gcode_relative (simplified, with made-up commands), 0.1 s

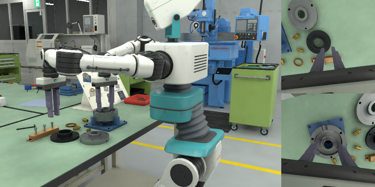R 423 49 897, 0 0 -100, 35 94 0, 64. L 482 347 928, 0 0 -100, -1 100 0, 25. Base. Camera -457 1191 1256, 49 -85 -20, -86 -50 0

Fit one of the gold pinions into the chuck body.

T1 G91 G1 X0.1 Y-0.1 Z9.5 A0.0 B0.0 C0.0 S64.9
T2 G91 G1 X3.7 Y-14.5 Z0.4 A-0.1 B-0.2 C0.0 S24.7
